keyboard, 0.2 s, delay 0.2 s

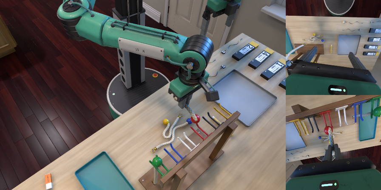R 127 577 406, 0 100 0, -80 0 -60, 10. L 261 489 675, 0 100 0, 86 0 51, 110. Camera 1764, 0 80 61, 100 1 0

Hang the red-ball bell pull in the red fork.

R> x10 L> a1
